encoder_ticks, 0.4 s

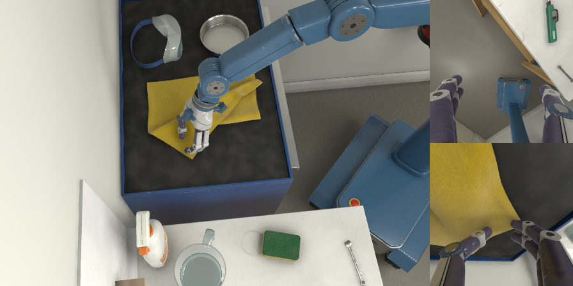R joints 105 40 42 8 -38 -117, 676 -612 86, 43 -5 -90, 31 95 9, 30, tips 0 -24 146, 12 23 146, -12 23 147. L joints 128 0 67 0 -60 90, 661 225 208, 0 0 -100, 0 -100 0, 126, tips 0 75 145, 12 -74 147, -12 -74 147. Torso joints 845. Camera 988 -267 1125, -31 -25 -92, -63 78 0
3243,2507,2526,2140,1621,714,30,0,-24,146,12,23,146,-12,23,147,3507,2047,2813,2048,1369,3073,126,0,75,145,12,-74,147,-12,-74,147,845

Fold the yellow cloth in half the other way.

3209,2500,2497,2173,1617,700,31,0,-24,145,12,24,146,-12,23,146,3504,2046,2809,2048,1366,3074,126,0,75,145,12,-74,147,-12,-74,147,845
